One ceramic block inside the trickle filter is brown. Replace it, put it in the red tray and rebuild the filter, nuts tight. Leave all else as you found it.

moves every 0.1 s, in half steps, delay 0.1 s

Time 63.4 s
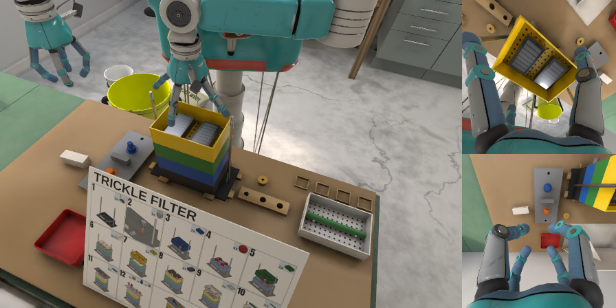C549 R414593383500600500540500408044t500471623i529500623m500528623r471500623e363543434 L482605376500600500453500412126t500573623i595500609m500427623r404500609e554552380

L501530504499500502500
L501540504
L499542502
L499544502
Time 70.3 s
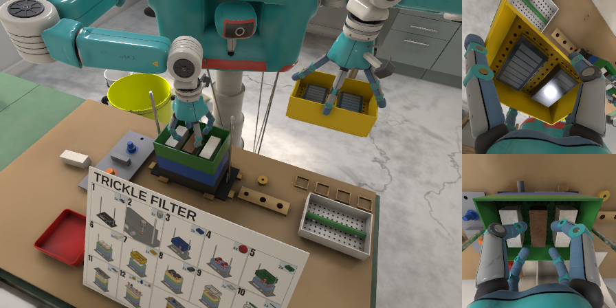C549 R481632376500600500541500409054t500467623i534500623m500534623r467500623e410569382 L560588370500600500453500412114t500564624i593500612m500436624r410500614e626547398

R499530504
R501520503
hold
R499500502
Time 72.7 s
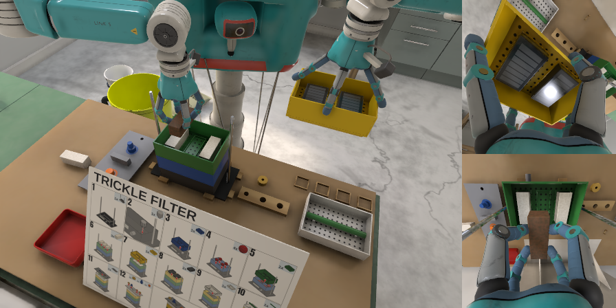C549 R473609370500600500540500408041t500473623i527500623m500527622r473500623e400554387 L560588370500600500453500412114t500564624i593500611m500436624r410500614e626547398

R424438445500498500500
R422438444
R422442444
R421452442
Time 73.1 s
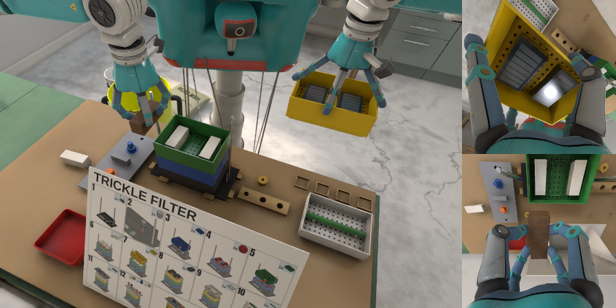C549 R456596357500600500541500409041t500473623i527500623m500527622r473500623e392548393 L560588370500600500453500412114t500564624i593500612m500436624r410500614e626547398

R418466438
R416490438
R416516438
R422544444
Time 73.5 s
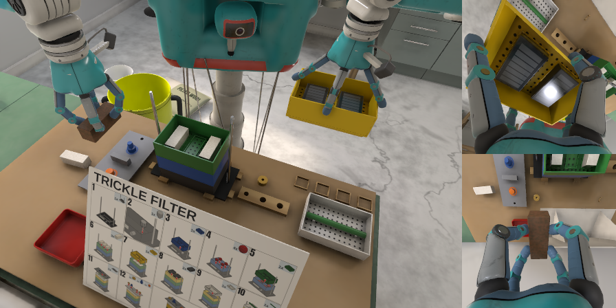C549 R438591343500600500541500409041t500473623i527500623m500527622r473500623e388549395 L560588370500600500453500412114t500564624i593500612m500436624r410500614e626547398

R433564450e494526500
R445580459
R455590466
R460596470
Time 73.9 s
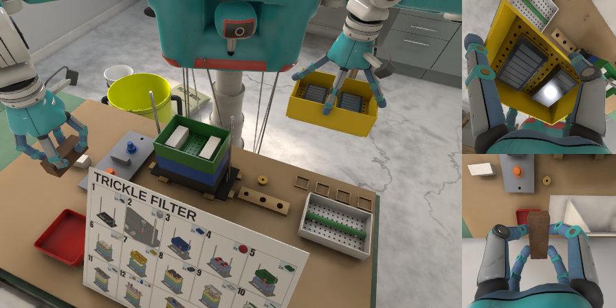C549 R424607333500600501541501409041t500473623i527500623m500527622r473500623e387557395 L560588370500600500453500412114t500564624i593500612m500436624r410500614e626547398

R463598472
R465598474
R465596474
R465592474
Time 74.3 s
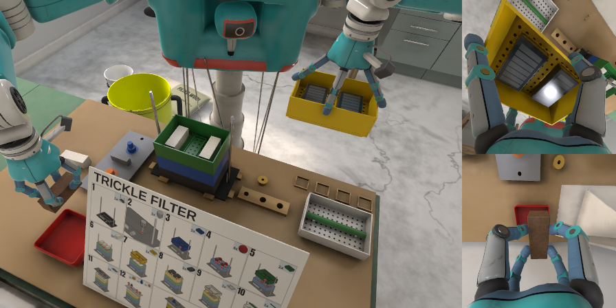C549 R416629326500600501541500409041t500473623i527500623m500527622r473500623e390568393 L560588370500600500453500412114t500564624i593500612m500436624r410500614e626547398

R468584478e526542488
R476564485e524530487
R484540490
R491518495
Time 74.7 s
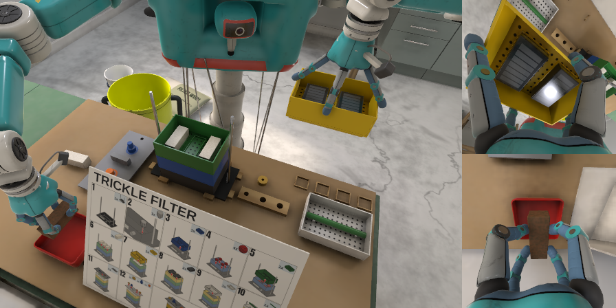C549 R410646322500600501542501409041t500473623i527500623m500527622r473500623e395576390 L560588370500600500453500412114t500564624i593500612m500436624r410500614e626547398

hold
hold
hold
Ri484499494m500485495r516499494
hold
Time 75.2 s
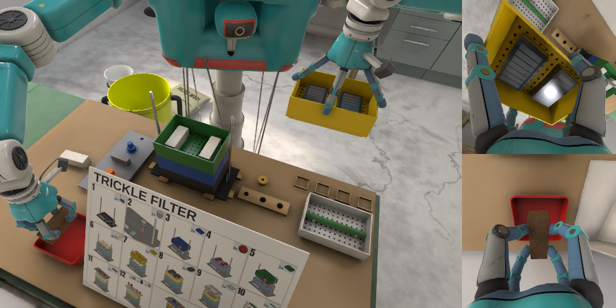C549 R409648321500600500542500409041t500473623i527500623m500527623r473500623e395576390 L560588370500600500453500412114t500564624i593500612m500436624r410500614e626547398

hold
R501494503
hold
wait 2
R502512505t500511496i484499494r516499494
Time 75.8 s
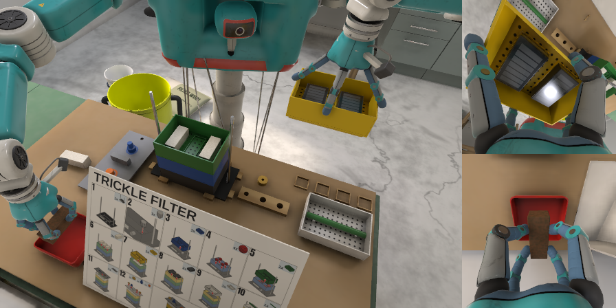C549 R409647321500600500541500409041t500473623i527500623m500527623r473500623e395576390 L560588370500600500453500412114t500564624i593500612m500436624r410500614e626547398

R504528508i484499494r516499494
R502540507i484499494r516499494
R501544504i484499494r516499494
R501546503i484499494r516499494
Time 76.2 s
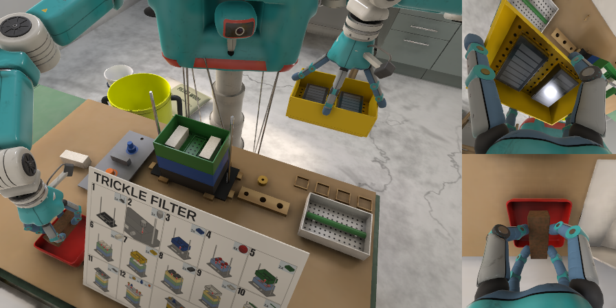C549 R410654322500600500542500409041t500473623i527500623m500527623r473500623e396579391 L560588370500600500453500412114t500564624i593500612m500436624r410500614e626547398

R501542503i484499494r516499494
R499532502i484499494r516499494
R499522502i484499494r516499494
R499510502i484499494r516499494
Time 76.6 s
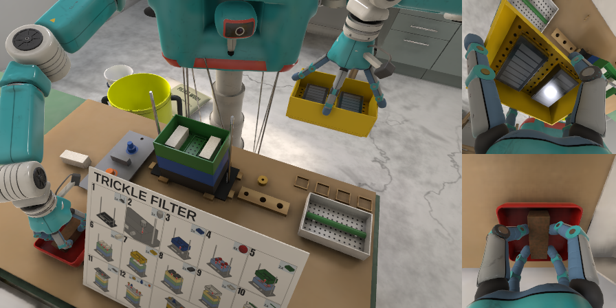C549 R410664322500600500542500409041t500473623i527500623m500527623r473500623e400585390 L560588370500600500453500412114t500564624i593500612m500436624r410500614e626547398

Ri484499494r516499494
Ri484498494r516498494
Ri484498494r516498494 L499496502
Rt500508497i488499496m500489496r512499496
Rt500503499i496500499m500496499r504500499
Rt500499500i501500500m500501500r499500500
Rt500498500i502500500m500502500r498500500
Rt500497500i503500500m500503500r497500500
Rt500496500i503500500m500503500r497500500
Ri503500500m500503500r497500500
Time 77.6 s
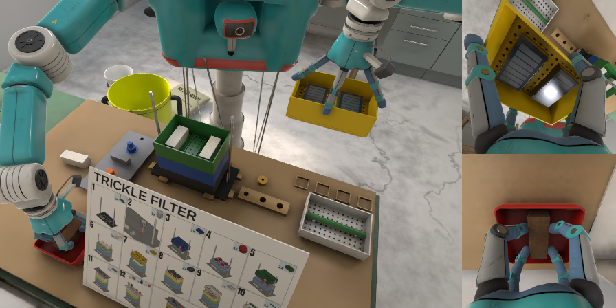C549 R410664322500600500542500409047t500469623i530500623m500530623r470500623e400586390 L560588370500600500453500412114t500564624i593500612m500436624r410500614e626547398

Rt500499500
R500494500i502500500m500502500
R500482500t500499500i502500500r499500500
R502464501r499500500
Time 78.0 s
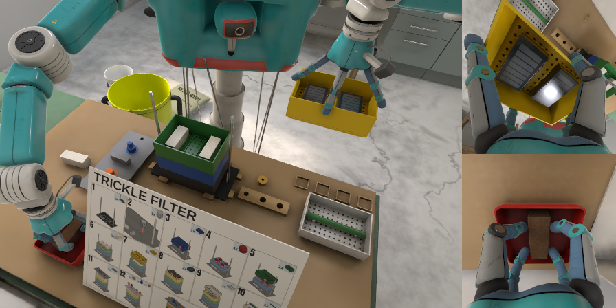C549 R410663322500600500542500409052t500467623i533500623m500533623r467500623e400585390 L560588370500600500453500412114t500564624i593500612m500436624r410500614e626547398

R501442503m500501500
R498426506500504500500
R490426526500518500500e448452521
R483436553500534500500
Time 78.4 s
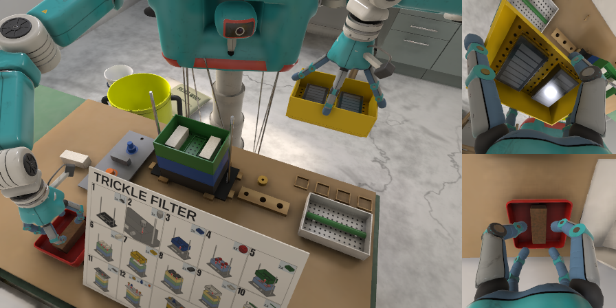C549 R410652323500600500539500408054t500466623i533500623m500533623r467500623e396580391 L560588370500600500453500412114t500564624i593500612m500436624r410500614e626547398

R472464577500552500500
R467494590501564498500
R467510597501566498500
R466510598501568498500
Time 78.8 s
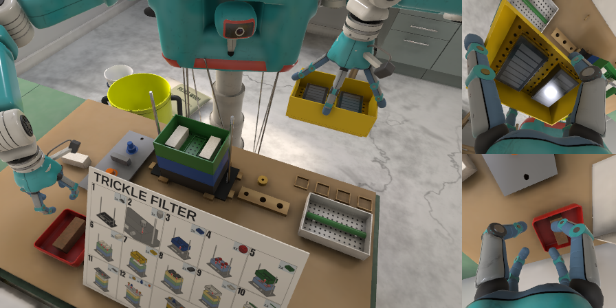C549 R404647340500600500500500400054t500466623i534500623m500534623r467500623e379572403 L560588370500600500453500412114t500564624i593500612m500436624r410500614e626547398

R464510598503568499500
R465510596503568499500e456474567
R468510595500568500500e459466570
R467510597500568500500 Le501496503
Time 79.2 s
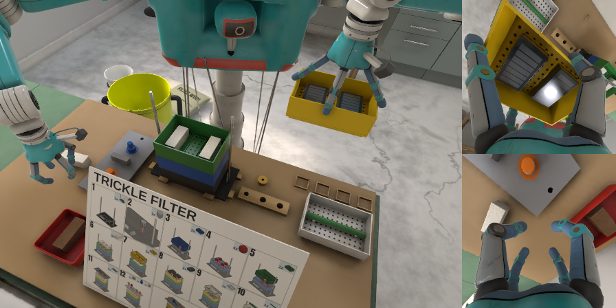C549 R396649361500600500451500413054t500466623i534500623m500534623r467500623e367568419 L560588370500600500453500412114t500564624i593500612m500436624r410500614e626547398

R468512593501564498500
R471508581501558498500
R477506562500544500500
R486502539500528500500
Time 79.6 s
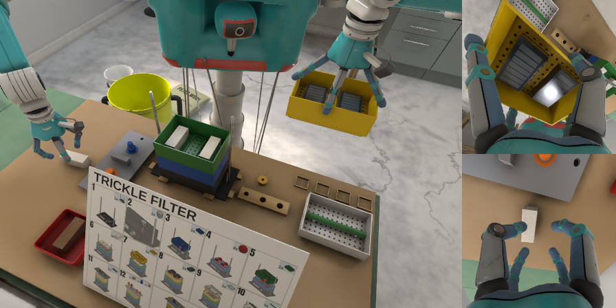C549 R389652381500600500416500446054t500466623i534500623m500534623r467500623e360560435 L560588370500600500453500412114t500564624i593500612m500436624r410500614e626546398

R493500519500514500500
hold
hold
hold
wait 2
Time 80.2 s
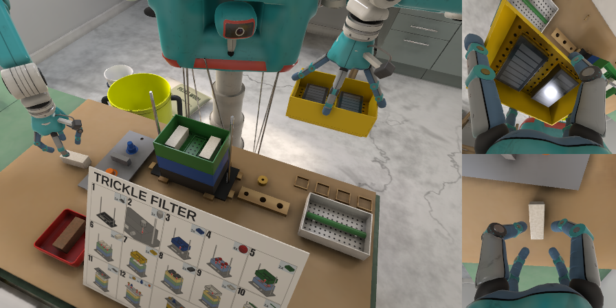C549 R389652383500600500413500451054t500466623i534500623m500534623r467500623e360559437 L560588370500600500453500412114t500564624i593500612m500436624r410500614e626546398

hold
R499498502
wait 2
R505514504
R511530506
R509542505
R505548504
